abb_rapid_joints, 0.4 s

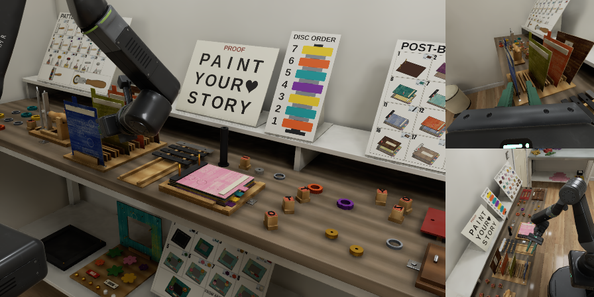R joints 28 40 99 71 77 39, 473 -14 130, 36 85 -38, 93 -37 5, 27. Torso joints 458. Base. Camera -243 -716 462, 82 43 -37, 47 -88 2
MoveAbsJ [28.2,39.8,99.0,70.9,76.6,39.2], vmax, fine, tool0;
g_MoveTo 26.8;
Set_torso [458.0];
Set_base [0.0,0.0,0.0];

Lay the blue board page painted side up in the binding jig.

MoveAbsJ [23.4,47.4,92.1,68.2,86.9,36.0], vmax, fine, tool0;
g_MoveTo 19.8;
Set_base [-0.1,0.1,0.0];
